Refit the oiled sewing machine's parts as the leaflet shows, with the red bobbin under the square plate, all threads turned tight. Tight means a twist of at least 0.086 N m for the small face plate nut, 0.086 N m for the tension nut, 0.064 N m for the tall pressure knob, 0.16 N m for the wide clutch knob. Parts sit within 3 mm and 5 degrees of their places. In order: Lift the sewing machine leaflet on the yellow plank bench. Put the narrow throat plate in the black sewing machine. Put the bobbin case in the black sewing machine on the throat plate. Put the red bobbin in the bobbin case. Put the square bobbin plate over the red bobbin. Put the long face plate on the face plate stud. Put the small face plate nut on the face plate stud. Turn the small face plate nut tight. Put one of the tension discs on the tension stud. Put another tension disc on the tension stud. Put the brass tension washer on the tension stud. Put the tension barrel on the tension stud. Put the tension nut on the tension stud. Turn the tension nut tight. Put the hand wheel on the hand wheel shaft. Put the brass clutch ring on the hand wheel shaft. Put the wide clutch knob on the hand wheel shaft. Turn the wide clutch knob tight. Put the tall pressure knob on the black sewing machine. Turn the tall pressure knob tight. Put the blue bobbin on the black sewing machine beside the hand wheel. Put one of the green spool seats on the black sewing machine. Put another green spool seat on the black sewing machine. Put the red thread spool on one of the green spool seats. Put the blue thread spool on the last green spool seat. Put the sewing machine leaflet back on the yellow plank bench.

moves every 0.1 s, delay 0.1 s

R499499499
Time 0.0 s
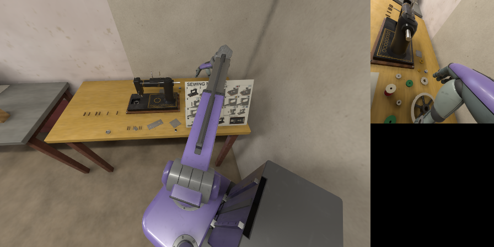C552 R531636459500600500418500557093t515490622i521603619m504605623r487605619l472601598e549589422 E445553

R499497499
R500492499e500493500
R500484500e500485501
R500476500e500477501
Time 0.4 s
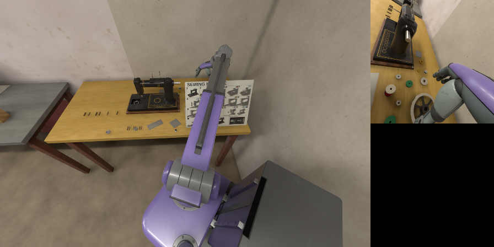C552 R532634459500600500418500557093t515490622i521603619m504605623r487605619l472601598e549588422 E445553

R499471499e500473500
R499474499e500476500
R499481499e500482500
R500480499e499480500
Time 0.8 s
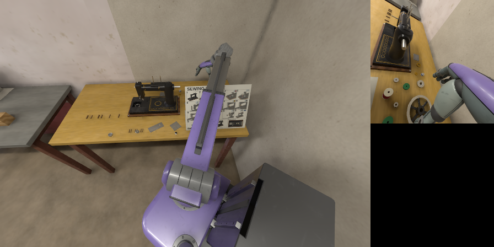C554 R530640456500600500418500557093t515490622i521603619m504605623r487605619l472601598e548594419 E445553

R500476499e500477500
R500479499e500480500
R499481499e500482500
R499480499e500480500
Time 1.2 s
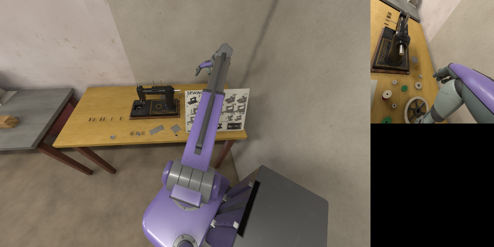C553 R529639459500600500418500557093t515490622i521603619m504605623r487605619l472601598e547594423 E445553

R499477500e500477500
R499478500e500478500
R499481499e500481500
R500488499
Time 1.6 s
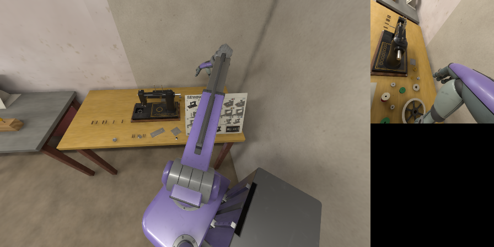C553 R532641463500600500417500556093t515490622i521603619m504605623r487605619l472601598e550596427 E445553

R500495499
hold
hold
hold
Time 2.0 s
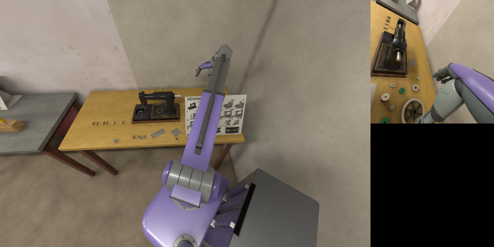C553 R533644460500600500418500558093t515490622i521603619m504605623r487605619l472602598e550597423 E445553

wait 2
Ri501500500r500493502l500499501
Ri502500500m501500500r500469502l501484506
Rm502500500r502440484l505455503
Rm502500500r503438461l508440484
Ri501500500r501461458l507453470
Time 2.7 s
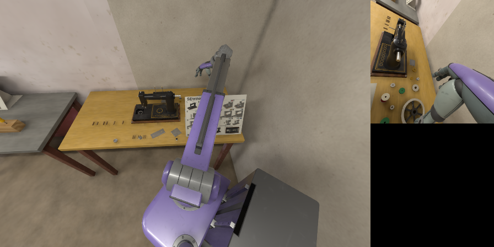C553 R533644460500600500418500558093t515490622i523603619m505605623r489571620l473581605e550597423 E445553

Rr501488478l505477474
Rr501498492l502493485
Rr501499496l503498493
R499499499500501500500t500504500i500497501m500497500l502499495
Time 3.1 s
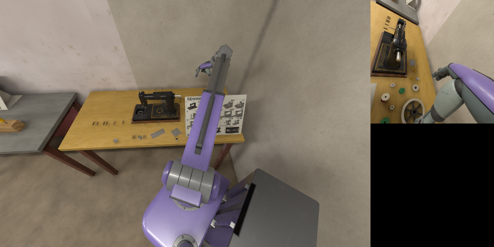C553 R533644460500600500418500558093t515490622i524603619m506605623r491532582l480534576e550597423 E445553

R500499498500502499500t500507500i500494502m500493500
R501499496500504499500t500510500i500492503m500490500
R502499495499506499500t500510500i500492502m500489500
R502500494499508498500t500511500i500491502m500489500
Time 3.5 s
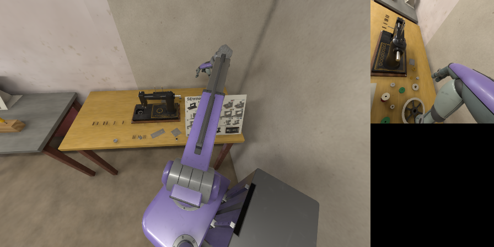C553 R533644459501600500420501560086t515497622i524598621m506598623r491531578l481533571e550597422 E445553

R503500492498509498500t500511500i500490501m500489500
R505500490496511498500t500510500i500490501m500489500
R507499488495512498500t500507500i500490500m500489500
R509499487493513497500t500506500i500490500m500490500
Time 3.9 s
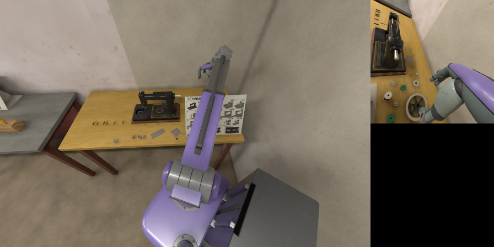C553 R535644456503600496428504569059t515510622i524585623m506584623r491531578l481533571e549597418 E445553

R509499485492513497500t500505500i500489500m500490500
R510499485491513497500t500506500i500489500m500489500
R510499484492513497500t500507500i500494500m500495500
R511499484492513497500t500507500i500495500m500495500
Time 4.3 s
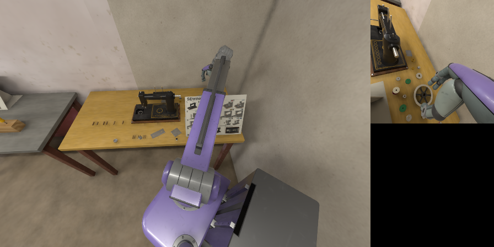C553 R539644450504599485442514580038t515518622i524572623m506571623r491531578l481533571e548595414 E445553

R511499484491514497500t500507500i500496500
R511499484491514497500
R511499484491513497500t500505500
R510499484492513496500t500505498i500497499m500497499r500500499l501500499
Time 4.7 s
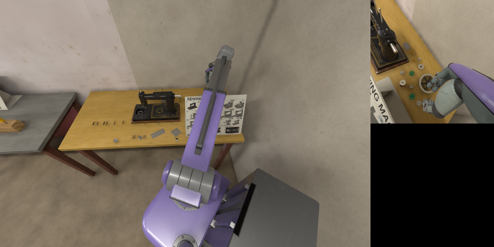C553 R543644444504596473458526587025t515526622i524566623m506566623r491531578l481533571e549593411 E445553

R511499484492513495500t500501500i500499500m501500500l501500500
R510500484491513495500t500501500i500501500m500501500
R511500484491512495500m500501500
R510500485492512495500
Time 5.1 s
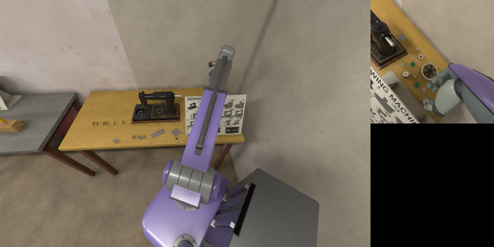C553 R548644437503592462476538589021t515529622i524565623m506565623r491531578l481532571e549592409 E445553

R509501485493511495500
R507503486494509496500
R505507487496507497500
R504509489497504498500
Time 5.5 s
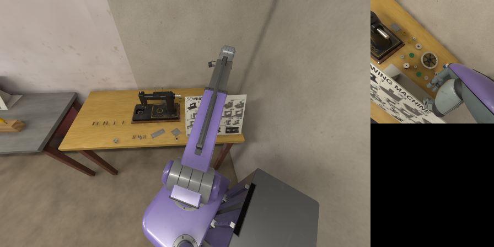C553 R552645431502588452492548588021t515529622i524566623m506565623r491531578l481532571e549592408 E445553

R501510491
R500509493
R499507495500500499500
R500505496
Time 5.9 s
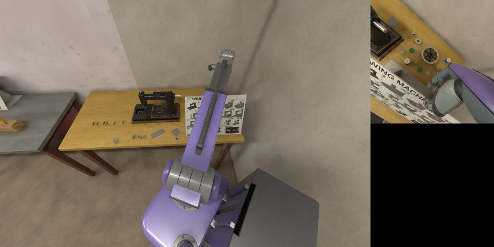C553 R553648428502587450496550587021t515529622i524566623m506565623r491531578l481532571e548596405 E445553

hold
hold
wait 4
R498498499
hold
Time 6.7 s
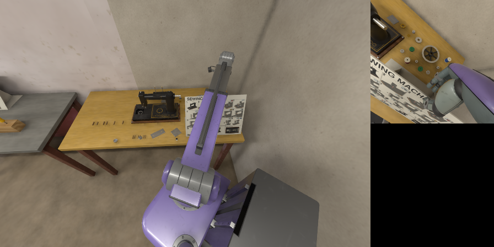C553 R553650427502587450496550587021t515529622i524566623m506565623r491531578l481532571e548597404 E445553

hold
hold
R501507495
R502515491
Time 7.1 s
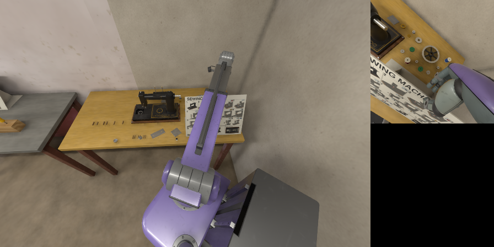C553 R553650427502587450496550587021t515529622i524566623m506565623r491531578l481532571e548597404 E445553

R502519488
R502518488
R501512492
hold
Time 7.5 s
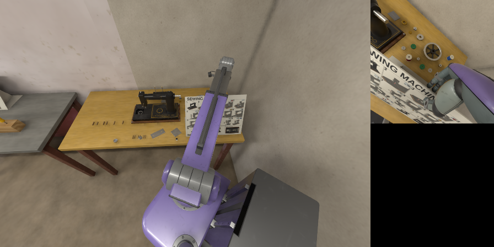C553 R553656423502587450496550586021t515529622i524566623m506565623r491531578l481532571e549602401 E445553

hold
hold
Rt500504500i500497500m500497500
Rt500505500i500496500m500496500
Rt499505500i500495499m500495500
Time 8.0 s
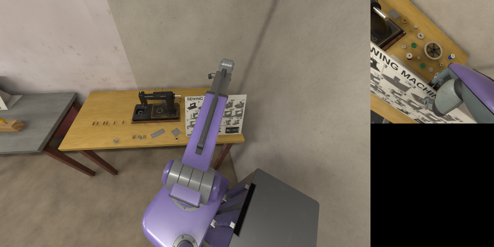C553 R554658422502587450496550587018t516531622i524564623m506564623r491531578l481532571e549603400 E445553

Rt499505500i500495499m500495500
Rt500504500m500495500
Rt500504500i500499500m500495500
Rt500504500m500495500
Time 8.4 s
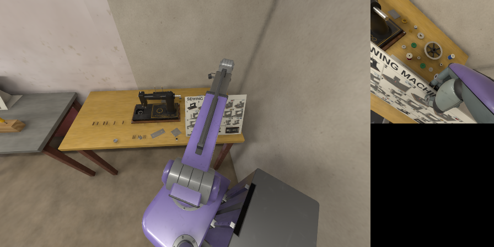C553 R554658422502587450496550587006t515537622i524559622m506557623r491531578l481532571e549603400 E445553

Rt500504500m500495500
Rt500499500i500497499m500496500
Ri500496499m500500499
Ri500499499m500501499
Ri500502501
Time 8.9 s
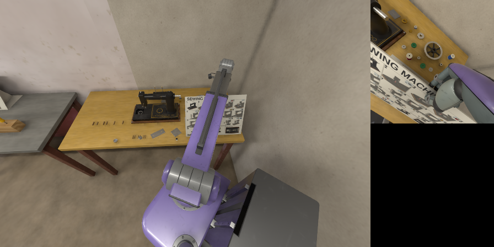C553 R554657422502587450496550587003t515537623i524557621m506554623r491531578l481532571e549603400 E445553

Ri500503501
R500499498501500500500
R500495491504500500500i500499500
R500491483507500501500i500495499
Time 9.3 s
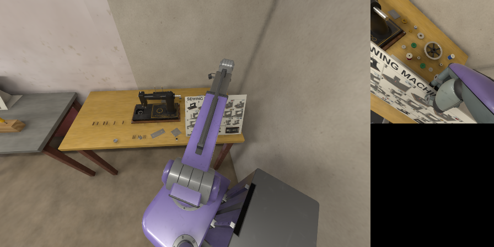C553 R554657422502587451496549587005t515537622i524559622m506555623r491531578l481532571e549603399 E445553

R500488475510499501500
R500487471512499501500i500495499
R501486467513500501500t501507498i499498500m500497499l501500500
R501484465513500501500t502518492i498493498m499492496r500499496l501499497
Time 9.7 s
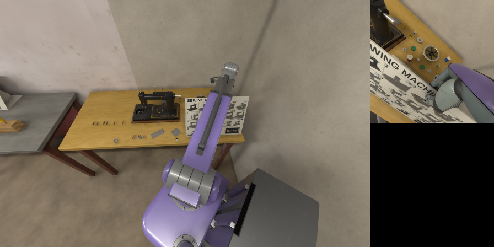C553 R554653413502593464495536593002t515537622i524554621m506555623r491531578l481532571e549601385 E445553

R501480471510500500500t504527486i497488495m499487493l502499496
R501474481507500500500t504526486i497486495m499486493r500499496
R501467491504501500500t503526486m498486492r500499496l502500496
R501465495502502500500r500499496l502499496
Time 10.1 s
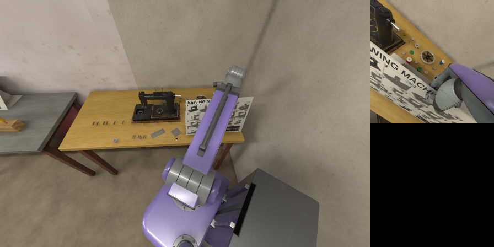C553 R555645403501597476495524597000t515541621i524553621m506554622r492530574l482531567e548597367 E445553

R505472499501508500500t504527486r500499496l501499496
R509481501500514500500r500499496l501499496
R513490503500519500500
R514495503500522500500r500499496l501500497
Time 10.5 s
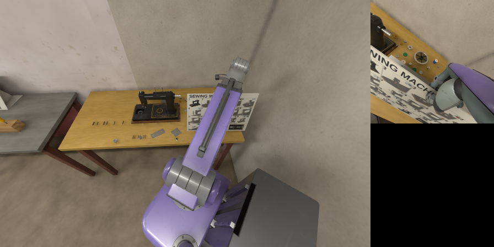C553 R557635403498597478508522597000t514540621i524552620m503553622r492529570l483530561e549588366 E445553

R515498504500523500500
R514499504500523500500r500500496l500501498
R514499504500522500500
R514499503500522500500
